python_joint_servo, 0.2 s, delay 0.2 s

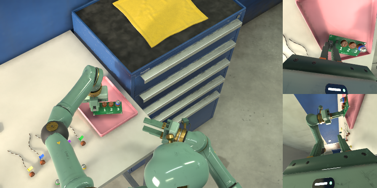R joints 30 11 -36 99 -104 43 20, 495 84 134, 30 95 2, 1 2 -100, 50. L joints 87 34 -83 59 -131 104 0, 613 298 52, -1 0 -100, 14 -99 0, 11. Torso joints 310. Camera -411 113 1621, 58 0 -82, 5 -100 4
right.servo_j([0.523, 0.192, -0.631, 1.725, -1.817, 0.748, 0.351])
right.gripper.move(0.050)
left.servo_j([1.513, 0.593, -1.449, 1.028, -2.281, 1.813, 0.003])
left.gripper.move(0.011)
torso.move(0.310)

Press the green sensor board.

right.servo_j([0.524, 0.191, -0.630, 1.722, -1.813, 0.750, 0.346])
left.servo_j([1.458, 0.565, -1.434, 0.968, -2.282, 1.734, 0.018])
left.gripper.move(0.000)
